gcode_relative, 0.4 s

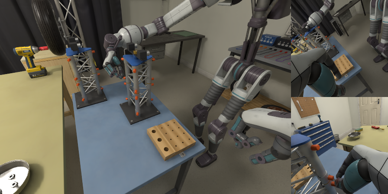R 678 -203 905, -41 58 -71, 82 58 0, 0, tips 22 49 152, 25 67 154, 9 55 90. L 483 440 965, 0 0 -100, 1 100 0, 9, tips 21 -37 153, 23 -80 155, 8 -55 93. Base. Camera 797 528 1283, -29 -75 -60, -93 36 -1

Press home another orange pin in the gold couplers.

T1 G91 G1 X-3.1 Y4.6 Z0.8 A-0.1 B-0.5 C0.0 S0.3
T1 M100 (thumb) -0.2 6.4 -0.2
T1 M100 (index) 0.0 -5.6 -0.5
T2 G91 G1 X0.0 Y0.0 Z0.0 A0.0 B0.0 C0.0 S9.7
